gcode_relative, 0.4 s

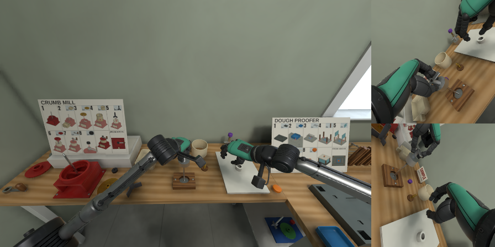R 484 -196 172, 39 2 -92, 64 71 29, 26, tips 15 26 124, 23 67 126, 6 68 125, -10 40 66, -21 39 60. L 480 2 189, 20 -1 -98, -90 38 -19, 7, tips 14 -34 124, 24 -57 125, 6 -55 126, -10 -43 56, -22 -42 51. Base. Camera 116 -1 595, 84 -1 -54, -1 -100 0

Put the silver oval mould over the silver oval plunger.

T1 G91 G1 X0.0 Y0.0 Z0.0 A0.0 B0.0 C0.0 S26.9
T2 G91 G1 X0.1 Y-0.6 Z-16.1 A1.1 B-1.2 C2.7 S0.0
